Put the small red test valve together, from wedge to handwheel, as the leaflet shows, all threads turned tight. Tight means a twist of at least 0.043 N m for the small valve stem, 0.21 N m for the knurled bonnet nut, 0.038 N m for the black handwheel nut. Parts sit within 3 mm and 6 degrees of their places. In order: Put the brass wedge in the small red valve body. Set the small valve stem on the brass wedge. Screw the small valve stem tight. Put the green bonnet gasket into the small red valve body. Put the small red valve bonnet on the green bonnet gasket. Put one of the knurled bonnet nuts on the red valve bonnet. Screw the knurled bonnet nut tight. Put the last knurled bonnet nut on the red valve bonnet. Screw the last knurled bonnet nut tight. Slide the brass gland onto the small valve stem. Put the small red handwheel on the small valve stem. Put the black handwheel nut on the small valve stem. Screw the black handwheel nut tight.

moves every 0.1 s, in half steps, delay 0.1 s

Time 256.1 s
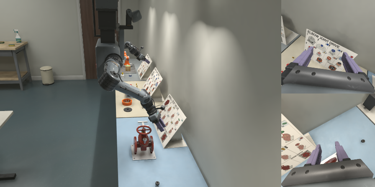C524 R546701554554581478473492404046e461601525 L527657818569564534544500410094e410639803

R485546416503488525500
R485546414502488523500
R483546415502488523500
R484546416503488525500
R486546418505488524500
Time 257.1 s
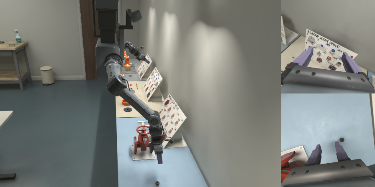C524 R538728507515599494501494400046e471609526 L527658818569564534544500410094e410639803

R486540424505488519500
R489532436504490518500e571556531
R494522455502494512500e560540529
R498512471500496506500
R496506484
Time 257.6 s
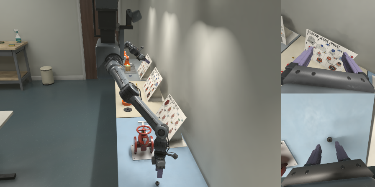C524 R535737490501600500511500401046e489623533 L527657818569564534544500410094e410639803

hold
hold
hold
R499520498
R499540498
R498548501
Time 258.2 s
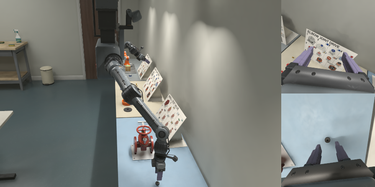C524 R534740488500600500511500401046e492627535 L527658817569564534544500410094e410639803

R497546499
R499544498
R501540497
R500532500
R500522500
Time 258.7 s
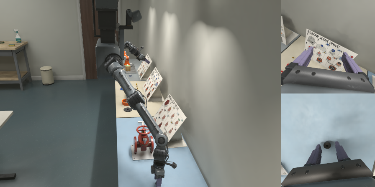C524 R534752489500600500511500401046e498640544 L527657818569564534544500410094e410639803

R499514498
R502508499
hold
hold
R499500498500500500460
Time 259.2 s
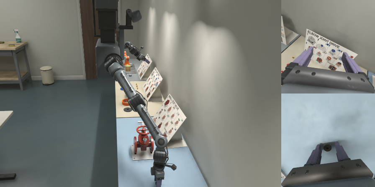C524 R534755489500600500511500401046e500646548 L527657818569564534544500410094e410639803

R500500500500500500460
R500500500500500500460
hold
R500500500500500500465
hold
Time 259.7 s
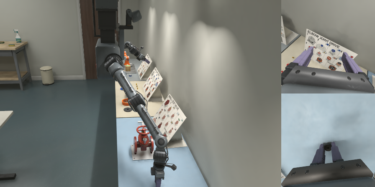C524 R534755488500600500511500401024e500646548 L527657818569564534544500410094e410639803

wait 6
R498502501
hold
hold
R496482500
R496460501
R498432505500498500500
R496416518502494499500e434408431
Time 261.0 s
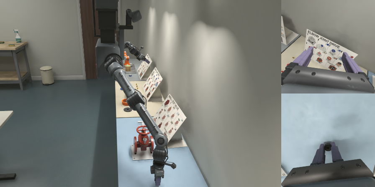C524 R534751489500600500511499401023e497639543 L527657818569564534544500410094e410639803

R492410531502490499500
R489410538500488500500
R490412542501486502500
R489414545503486501500
R487416550503486501500
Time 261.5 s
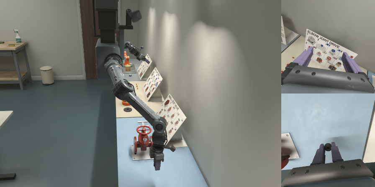C524 R532726497500600499521499402023e478615528 L527657818569564534544500410094e410639803

R482420556503486501500
R482432565503484501500
R479444574503484501500
R477460586500486500500
R475472593500486500500
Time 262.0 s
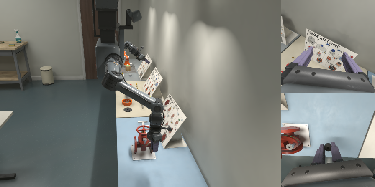C524 R527706513501600499535499406023e464600526 L527657818569564534544500410094e410639803

R474482595503486501500
R474486595503486501500
R473488593503486501500e483496500
R473488593503486501500
R476486595500486500500
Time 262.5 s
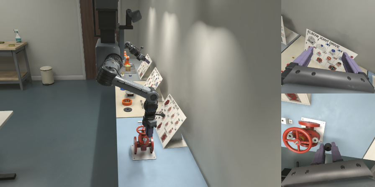C524 R520700539501600500547499412023e457595526 L527658818569564534544500410094e410639803

R475486593500486500500
R476486584501488502500
R481486569501490502500
R489502540
R496516512
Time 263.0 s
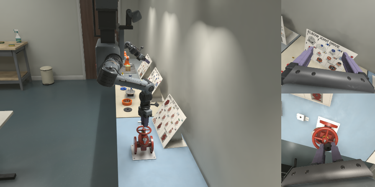C524 R514696563500600499558499418023e459596526 L527657818569564534544500410094e410639803

R500514500
R502506499500498500500
R500500500
hold
R500500500
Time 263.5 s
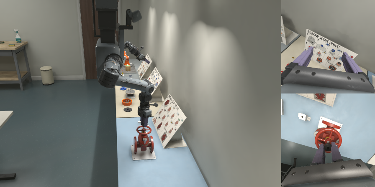C524 R513698565500600500559500419023e460597526 L527657818569564534544500410094e410639803

R502504499
R504510500502500499500
R503516501
R500518500
R499516498
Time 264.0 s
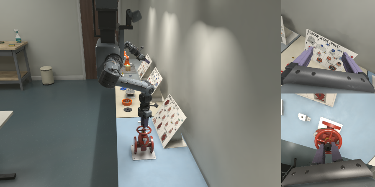C524 R514700565500600501559500419023e461598526 L527657818569564534544500410094e410639803

R502512499
R500508500
hold
hold
R501502502500546500504
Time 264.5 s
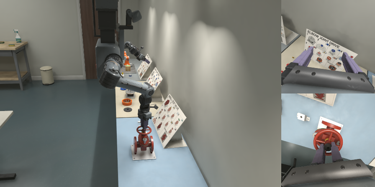C524 R514703564500600501559500419023e462598526 L527658817569564534544500410094e410639803

R501504502500592500500
R501504502500606500500
R501504502500606500500
R500504500500606500500e497510499
R500504500500608500500
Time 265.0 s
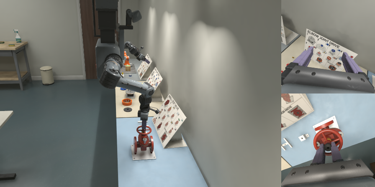C524 R514703564500600500478500402023e462598526 L527658817569564534544500410094e410639803

R501504502500608500500
R501504502500608500500
R501504502500608500500
R500504500500606500500
R500504500500608500500
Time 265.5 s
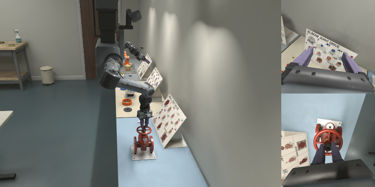C524 R514703564500600499405500468024e462600526 L527658817569564534544500410094e410639803

R501504502500608500500
R501504502500608500500
R500504500499608498500
R500504500499606498500
R500504500500606500500e497506499
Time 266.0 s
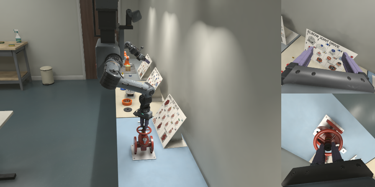C524 R514703564500600499424500565024e462600526 L527658817569564534544500410094e410639803

R500504500500608500500
R500504500500608500500
R500504500500608500500
R500504500500608500500
R501504502500608500500
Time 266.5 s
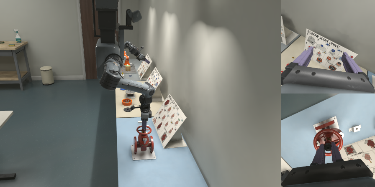C524 R514703564499600500516500599024e462600526 L527657817569564534544500410094e410639803

R501504502499600498510
R500504500499562498500
R500504500502522499500
hold
R501504502500500500500
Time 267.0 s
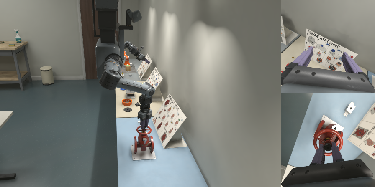C524 R514703564500600500568500573033e462600526 L527658818569564534544500410094e410639803

R501500502
R500498500500492500500
R499498498500454500500
R500500500500414500500e499506498
R500500500500396500500
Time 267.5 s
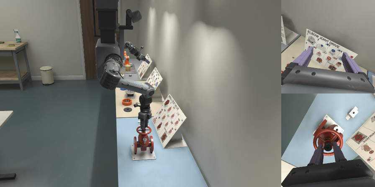C524 R514703564499600500548500588034e462600526 L527657818569564534544500410094e410639803

R502500499500392500500
R497502499500392500500
R500500500500392500500
R500500500500392500500
R500500500500392500500
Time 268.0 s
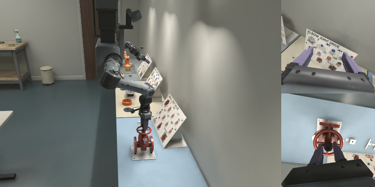C524 R514703564499600500448500586034e462600526 L527658818569564534544500410094e410639803

R500500500500392500500
R500500500500392500500
R500500500500394500500e497504499
R500500500500394500500
R503500501502392499500
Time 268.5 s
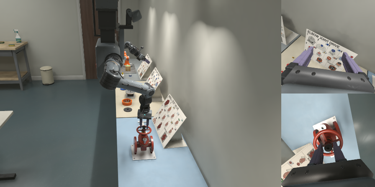C524 R514703564500600499400500499034e462600526 L527657818569564534544500410094e410639803

R500500500500392500500
R499500498499392498500
R500500500500392500500
R500500500500392500500
R500500500500392500500
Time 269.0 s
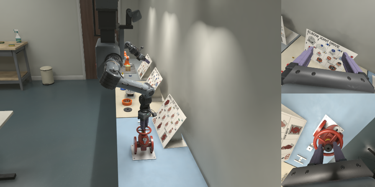C524 R514703564500600500450500413034e462599526 L527657818569564534544500410094e410639803

R500500500500392500500e496506500
R500500500500392500500
R500500500500392500500
R498500501500392500500
R501500502500392500500
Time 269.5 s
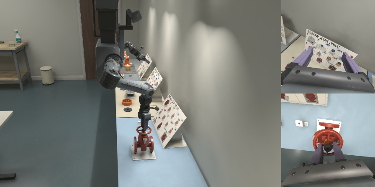C524 R514703564500600500550500413034e462599526 L527657818569564534544500410094e410639803

R500500500500392500500
R500500500501392502500
R500500500501400502500
R500500500500440500500
R500500500500480500500
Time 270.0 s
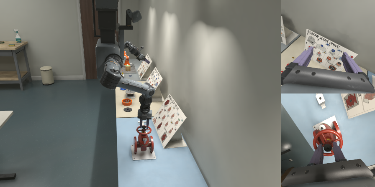C524 R514703565500600500600500492034e463599526 L527657818569564534544500410094e410639803

hold
R500500500500500500485
hold
hold
hold
hold
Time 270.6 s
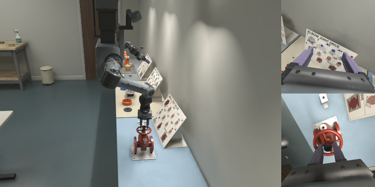C524 R514703564500600500600500496028e463599526 L527657818569564534544500410094e410639803

hold
hold
R500500500500500500494
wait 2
R500500500500546500500
R500500500500592500500
R500500500500604500500e497502499
R500500500500606500500
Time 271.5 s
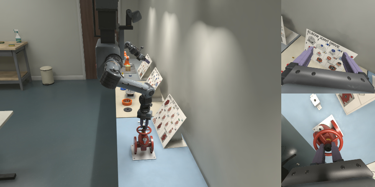C524 R514703564500600500592500462024e463599526 L527657818569564534544500410094e410639803

R500500500500606500500
R500500500500606500500
R500500500500606500500
R500500500500606500500e496508500
R500500500500606500500
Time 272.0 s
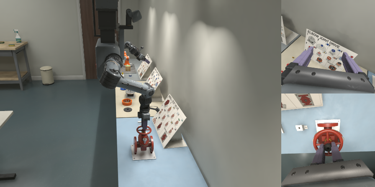C524 R514703564500600500516500401024e462599526 L527658818569564534544500410094e410639803

R500500500500606500500
R500500500500606500500
R500500500500606500500
R500500500500606500500
R500500500500608500500
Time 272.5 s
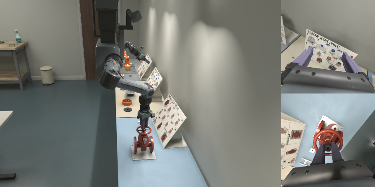C524 R514703564500600500424500435024e462599526 L527657818569564534544500410094e410639803

R500500500500606500500
R500500500500606500500
R500500500500606500500
R500500500500606500500
R500500500500606500500e500510500
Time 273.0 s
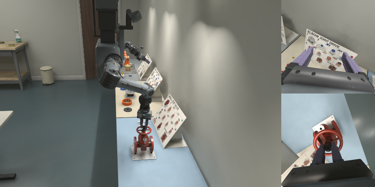C524 R514703564500600500405500532024e462599526 L527657818569564534544500410094e410639803

R502500499500606500500
R502500499500608500500
R500500500500608500500
R500500500500606500500
R500500500500606500500
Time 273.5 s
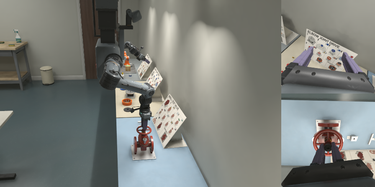C524 R514703564500600500479500598024e462600526 L527657818569564534544500410094e410639803

R500502500500606500500
R500502500500598500510
R500500500500562500509
hold
hold
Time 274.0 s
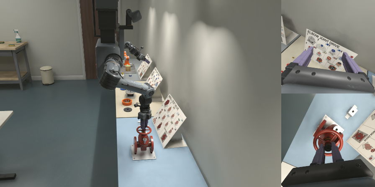C524 R514704564500600500562500579031e462600526 L527658818569564534544500410094e410639803

R500502500500492500500
R500500500500454500500
R500500500500414500500
R500500500500396500500e500506500
R500500500500394500500
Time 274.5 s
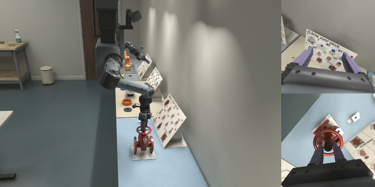C524 R514704564500600500532500595033e462600526 L527657818569564534544500410094e410639803

R500500500500394500500
R500500500500394500500
R500500500500394500500
R500500500500392500500
R500500500500394500500
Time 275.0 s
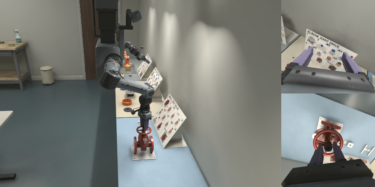C524 R514704564500600500436500577033e462600526 L527657818569564534544500410094e410639803

R500500500500394500500
R500500500500394500500e495504498
R500500500500394500500
R503500501500394500500
R500500500500394500500
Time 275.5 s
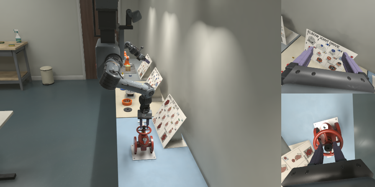C524 R514704564500600500401500485033e462600526 L527657818569564534544500410094e410639803

R500500500499392498500
R500500500500392500500
R500500500500394500500
R500500500500394500500
R497500499500394500500
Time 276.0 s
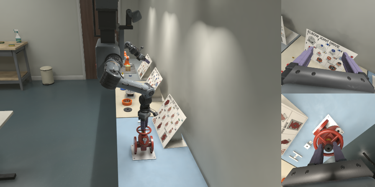C524 R514704565500600500463500407033e462599526 L527657818569564534544500410094e410639803

R500500500502394499500
R500500500500394500500e497502499
R500500500500394500500
R501500502500394500500
R500500500500394500500
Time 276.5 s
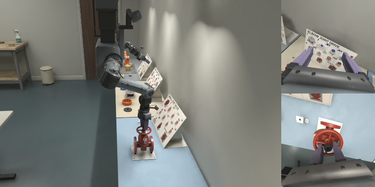C524 R514704564500600500560500420033e462599526 L527657818569564534544500410094e410639803

R500500500500392500500
R500500500500400500500
R500500500500440500500
R500500500500480500500
R500500500
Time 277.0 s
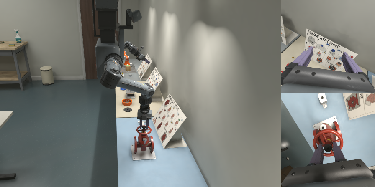C524 R514704565500600500600500495033e463598526 L527657818569564534544500410094e410639803

R500500500500500500486
hold
hold
hold
hold
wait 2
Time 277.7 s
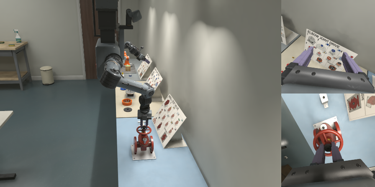C524 R514704564500600500600500497024e463598526 L527657818569564534544500410094e410639803

R500500500500500500494
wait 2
R500500500500546500500e493506498
R500500500500592500500
R500500500500606500500
R500500500500606500500
R500500500500606500500
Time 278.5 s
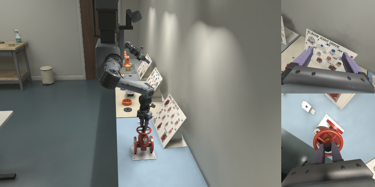C524 R514704564500600500577500436024e462599526 L527657818569564534544500410094e410639803

R500500500500606500500
R500500500500606500500
R500500500500606500500
R500500500500606500500
R500500500500606500500
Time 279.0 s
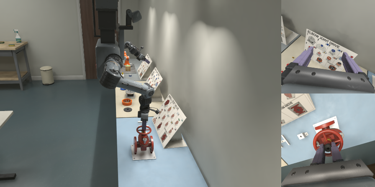C524 R514704564500600500485500401024e462599526 L527657818569564534544500410094e410639803

R500500500500606500500e495506498
R500500500500608500500
R500500500500608500500
R500500500500606500500
R500500500500606500500
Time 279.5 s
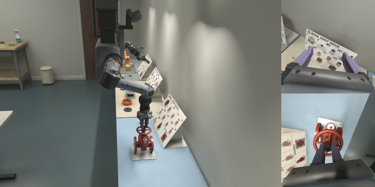C524 R514704564500600500408500462024e462600526 L527658818569564534544500410094e410639803

R500500500500606500500
R500500500500606500500
R500500500500606500500
R500500500500606500500
R500500500500606500500e497508499
